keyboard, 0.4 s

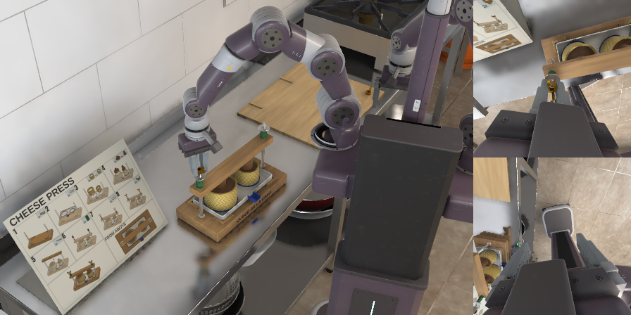R 473 1061 1515, 0 100 0, 96 0 -28, 94. L -102 1128 1300, 0 100 0, 89 0 45, 19. Base. Camera 1361, 0 64 77, 100 0 0

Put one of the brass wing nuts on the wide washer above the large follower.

L> d1 f4 x19
